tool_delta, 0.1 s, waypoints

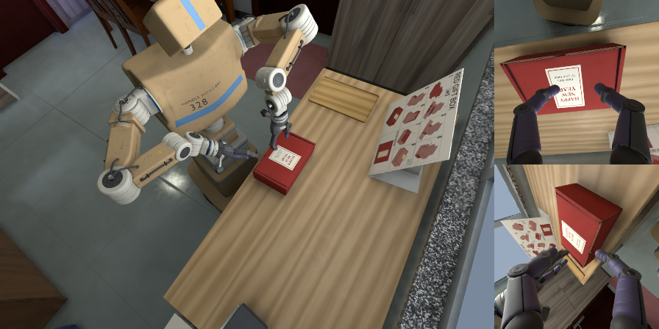R -68 812 451, 81 59 7, -57 75 33, 59, tips 0 -38 146, 0 38 147. L 58 828 524, 7 100 -6, 63 0 77, 55, tips 0 37 146, 0 -35 147. Base. Camera 962, -9 89 45, 100 10 0

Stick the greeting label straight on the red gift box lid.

R500500500500500500501t500500500i500500500 L498550455500500500504t500502500i500497500 B500501499
